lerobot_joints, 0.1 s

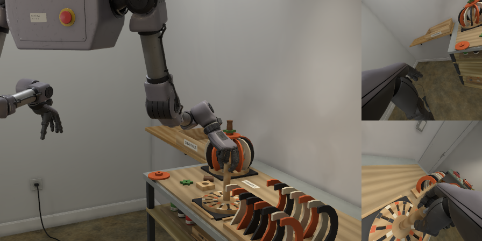R joints 14 1 61 -31 -92 120, 416 -389 169, 0 0 -100, -45 -89 0, 26, tips 13 27 125, 22 68 125, 5 68 125, -12 43 56, -28 40 51. L joints -20 14 117 8 -59 7, 372 324 259, 0 0 -100, -100 0 0, 96, tips 15 12 123, 26 -105 124, 5 -106 125, -16 -106 122, -40 -102 103. Torso joints 789. Base. Camera -1172 -693 697, 93 28 -21, 29 -96 0
{"right_j1.pos": 13.8, "right_j2.pos": 1.5, "right_j3.pos": 60.5, "right_j4.pos": -31.4, "right_j5.pos": -92.2, "right_j6.pos": 120.3, "right_grip.pos": 27, "right_thumb_x.pos": 13.1, "right_thumb_y.pos": 26.5, "right_thumb_z.pos": 124.5, "right_index_x.pos": 22.3, "right_index_y.pos": 67.7, "right_index_z.pos": 125.5, "right_middle_x.pos": 5.0, "right_middle_y.pos": 67.8, "right_middle_z.pos": 125.0, "right_ring_x.pos": -11.7, "right_ring_y.pos": 42.5, "right_ring_z.pos": 56.2, "right_little_x.pos": -27.7, "right_little_y.pos": 40.1, "right_little_z.pos": 50.7, "left_j1.pos": -20.3, "left_j2.pos": 13.6, "left_j3.pos": 117.0, "left_j4.pos": 8.5, "left_j5.pos": -59.2, "left_j6.pos": 7.1, "left_grip.pos": 100, "left_thumb_x.pos": 15.0, "left_thumb_y.pos": 12.0, "left_thumb_z.pos": 123.1, "left_index_x.pos": 25.9, "left_index_y.pos": -105.4, "left_index_z.pos": 124.4, "left_middle_x.pos": 5.0, "left_middle_y.pos": -106.2, "left_middle_z.pos": 125.3, "left_ring_x.pos": -16.1, "left_ring_y.pos": -106.3, "left_ring_z.pos": 121.7, "left_little_x.pos": -39.7, "left_little_y.pos": -102.0, "left_little_z.pos": 103.2, "t1.pos": 788.8, "forward.pos": 0.0, "left.pos": 0.0, "turn_left.pos": 0.0}

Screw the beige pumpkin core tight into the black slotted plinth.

{"right_j1.pos": 13.8, "right_j2.pos": 1.4, "right_j3.pos": 60.5, "right_j4.pos": -31.4, "right_j5.pos": -92.2, "right_j6.pos": 120.3, "right_grip.pos": 43, "right_thumb_x.pos": 15.1, "right_thumb_y.pos": 19.5, "right_thumb_z.pos": 124.5, "right_index_x.pos": 23.3, "right_index_y.pos": 73.7, "right_index_z.pos": 125.5, "right_middle_x.pos": 5.0, "right_middle_y.pos": 74.8, "right_middle_z.pos": 124.9, "right_ring_x.pos": -11.8, "right_ring_y.pos": 41.7, "right_ring_z.pos": 60.7, "right_little_x.pos": -26.7, "right_little_y.pos": 38.1, "right_little_z.pos": 56.7, "left_j1.pos": -20.3, "left_j2.pos": 13.6, "left_j3.pos": 117.0, "left_j4.pos": 8.5, "left_j5.pos": -59.2, "left_j6.pos": 7.1, "left_grip.pos": 100, "left_thumb_x.pos": 15.0, "left_thumb_y.pos": 11.9, "left_thumb_z.pos": 123.1, "left_index_x.pos": 25.9, "left_index_y.pos": -105.4, "left_index_z.pos": 124.4, "left_middle_x.pos": 5.0, "left_middle_y.pos": -106.2, "left_middle_z.pos": 125.3, "left_ring_x.pos": -16.1, "left_ring_y.pos": -106.3, "left_ring_z.pos": 121.7, "left_little_x.pos": -39.7, "left_little_y.pos": -102.0, "left_little_z.pos": 103.2, "t1.pos": 788.8, "forward.pos": 0.1, "left.pos": 0.0, "turn_left.pos": 0.0}
